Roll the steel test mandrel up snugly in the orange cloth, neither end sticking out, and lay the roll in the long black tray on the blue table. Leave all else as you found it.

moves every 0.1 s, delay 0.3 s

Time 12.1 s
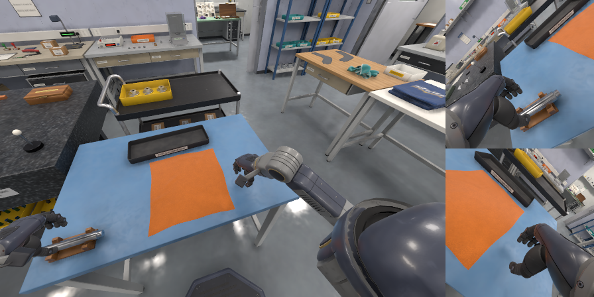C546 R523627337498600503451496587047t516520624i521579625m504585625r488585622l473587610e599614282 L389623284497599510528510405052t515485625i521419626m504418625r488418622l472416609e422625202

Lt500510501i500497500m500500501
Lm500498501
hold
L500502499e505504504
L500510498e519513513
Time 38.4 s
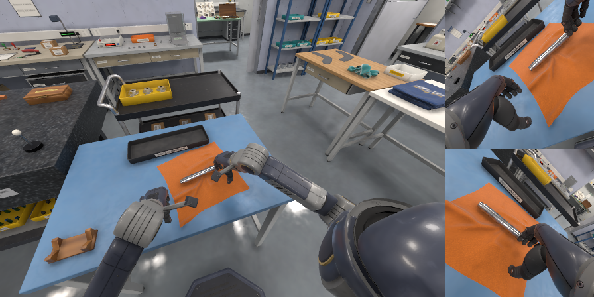C546 R508634344498600503444496583059t515509624i521584626m504584626r488585621l472586609e591614294 L460632309499600503537503407059t515490625i521416626m504416625r488415622l473414609e430632238

L503501500
L499500499500500499500
hold
R500500499 L500500499
R499505498e502499500 L499505499
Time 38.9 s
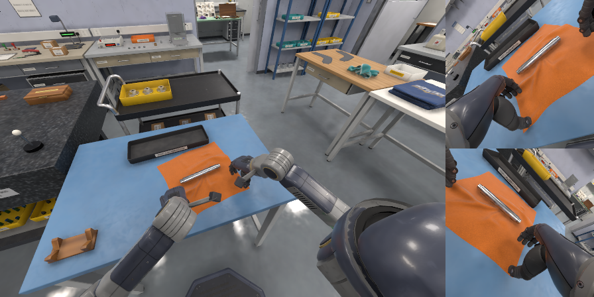C546 R521635341498600503443497582059t515509624i521584626m504584626r488585621l472586609e598615281 L471636312498600502542503410059t515490625i521416626m504416625r488415622l473414609e432630247

R497510497499499500500e500501497 L499510499
R497512497e498503495 L499512499
R497511497 L499511499
R498508498 L499508499
R499506499 L500506499
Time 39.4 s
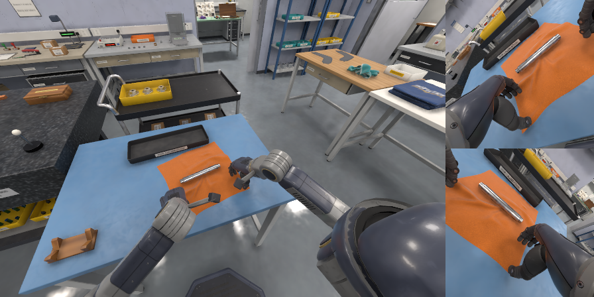C546 R520638341498600502442498582059t515509624i521584626m504584626r488585621l472586609e598615281 L471638312499600502543502410059t515490625i521416626m504416625r488415622l473414609e432631244

Lt499500500
L501507500500500500500
Le499501497
Rt502501501
hold
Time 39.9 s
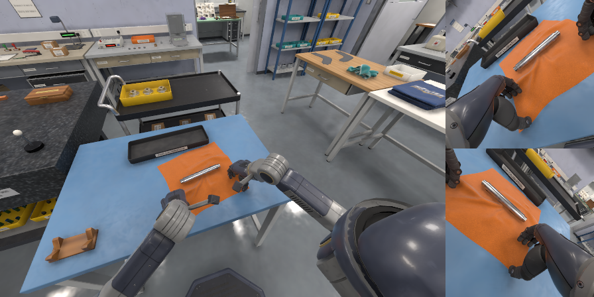C546 R519641341499600501442498582059t514510624i521584626m504584625r488585621l472586609e598616280 L470641312500600502543502410059t516490625i521416626m504416625r488415622l473414609e433632242

Rt502506501i500497500m500496500r500496500l500497500 L500506500t500496500i500503500m500504500r500504500l500505500
R500505500t501505500i500496500m500495500r500495500l500496500 L499505500t500495500i500504500m500505500r500505500l500506500
R499504501i500495500m500495500r500495500l500496500 L499504501i500505500r500505500l500506500
R498504503i500495500m500495500r500495500l500496500 L499503503i500505500m500505500r500505500l500506500
R498504503t501505500i500495500m500495500r500495500l500496500 L498503503t500495500i500505500m500504500r500505500l500506500
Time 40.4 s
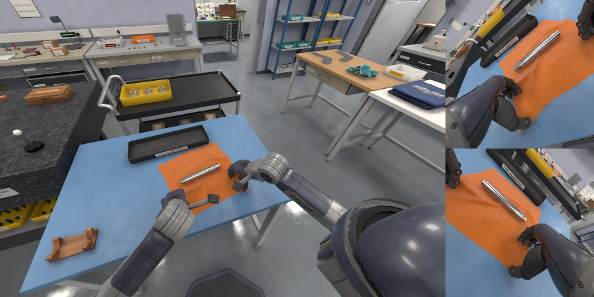C546 R519641341499600501442499582057t514510625i521583626m504582625r488582621l472584609e597616281 L470641312501600502543501410057t515490624i521418626m504418625r488418622l473417609e432632243

R498504503i500495500m500495500r500495500l500496500 L498503503i500505500m500504500r500505500l500506500
R499504503t501501500i500494500m500495500r500495500l500496500 L498503503t500499500i500506500m500504500r500505500l500506500
R499504503i500494500m500495500r500496500l500496500 L498503503i500506500m500504500r500505500l500505500
R499504503i500494500m500495500r500496500l500496500 L498503503i500506500m500504500r500505500l500505500
R499504502i500493500m500495500r500496500l500496500 Li500506499m500504500r500505500l500505500
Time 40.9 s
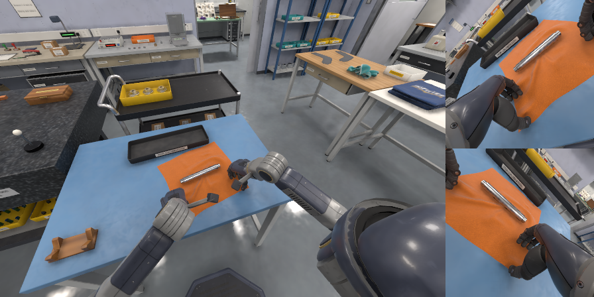C546 R518641342499600501442498582051t514510624i521576626m504575625r488575621l472578609e597616282 L470641313500600502543502410050t515489624i521424626m504424625r488425622l473426609e432631243

R499504502i500493499m500495500r500496500l500495500 L499504502i500506499m500504500r500505500l500505500
R499504502i500493499m500495500r500496500l500495500 L498503502i500505500m500504500r500505500l500504500
R499504502i500493499m500495500r500496500l500495500 L498503503m500504500r500505500l500504500
R499503502m500495500r500496500l500494500 L498503503i500504500m500504500r500505500l500504500
R499503502i500496500m500495500r500496500l500494500 L498503503i500504500m500504500r500505500l500504500
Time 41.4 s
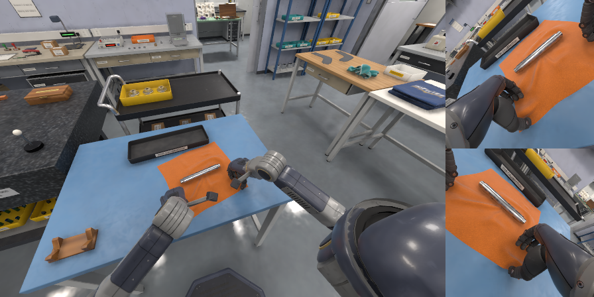C546 R518641343498600501442498582045t514508624i521569626m504567625r488568621l472571609e597616283 L469641314500600502543502410045t515492624i521433625m504431625r488433622l473434609e432631244

R498503502i500496500m500495500r500496500l501494500 L498503503i500504500m500504500r500505500l500504500
R498503503i500496500m500496500r500496500l501494500 L499503502i500504500m500504500r500505500l500504500
Ri500496500m500496500r500496500l500494500 L499503502i500504500m500504500r500505500l500504500
R499503502i500496500m500496500r500496500l500494500 L498503502i500504500m500504500r500505500l500504500
R499503502i500496500m500496500r500496500l500494500 L498503502i500504500m500504500r500505500l500504500
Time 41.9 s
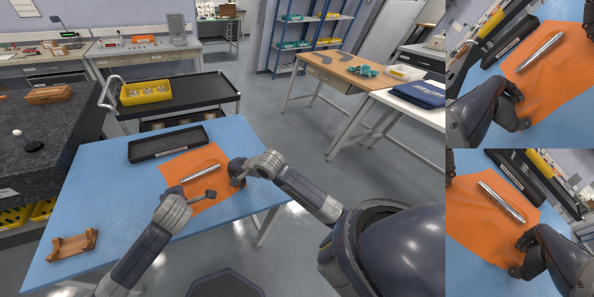C546 R517641344499600501442498582037t514508624i521561625m504559625r488562621l472562610e596616284 L468641316500600502543502410039t514493624i521440625m504437625r488441622l473441609e431631245

R499503502i500496500m500496500r500496500l500494500 L498503502i500504500m500504500r500505500l500505500
R499503502i500496500m500496500r500496500l500495500 L499503502i500504500m500504500r500505500l500505500
Ri500496500m500496500r500496500 L499503501i500504500m500504500r500504500
Ri500496500m500496500r500496500 Li500504500m500504501
R500503500i500496499m500496500r500496500 Li500504499m500504500
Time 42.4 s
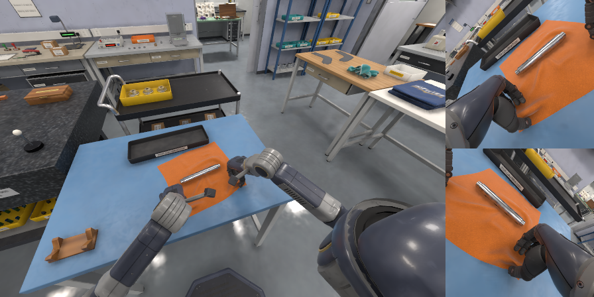C546 R516641346499600501442498581030t514509624i521554625m504553625r488556621l472552610e595615285 L468641317500600502543502410032t514492624i521447625m504444625r488449622l472447609e431630245

R501498500t500507500m500499500r500495500 L499498499m500504500
R501493500t502528497i499492497m500497498 L499493499t501492500i501500500
R501488500t504544488i498484492m500492495 L499489499t502472496i499507497m500503498
R501487499t506549479i497478488m501487493 L499488498t504457488i498517492m500508495
R501492499t500503501i500503501m500502502 L499492497t500493501i500499501m500502501
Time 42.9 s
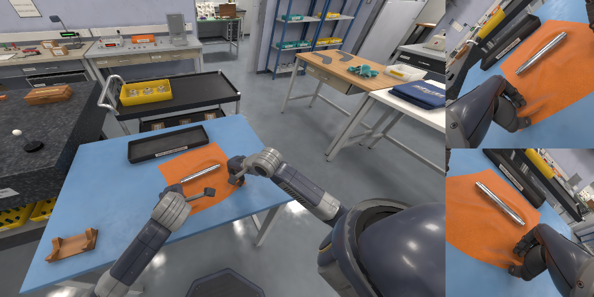C546 R516640346499600501442499582022t515511624i521548624m504548625r488549622l472549610e595615286 L467640317500600502543502410023t515490624i521453624m504450625r488453622l472451609e430630245

Rt502519495i499492496m501499500 Lt500496501i500499501m500498502
Rt504534485i498481490m501492496 Lt502477493i499511495m501503499
Rt505540478i498474486m501488494 Lt505461481i498520489m501510494
Rm501488493 Lt506458477i497524486m501512494
Rt505539477i497473485
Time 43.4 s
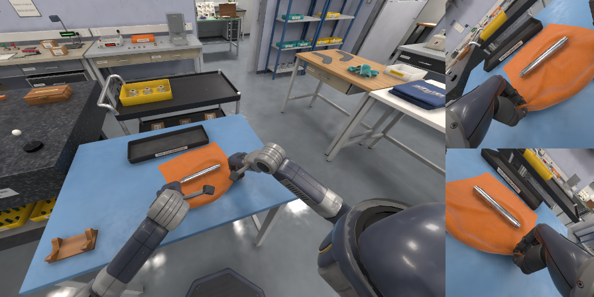C546 R517636346499600501442498582000t515535623i519549625m504546624r488547621l472549610e596614287 L467636316500600502543502410000t515468624i520454624m504454625r488453622l472451609e430629248

Rt505540477 Lt506458476
Lt506458476m501509494
hold
Lt505458476
hold
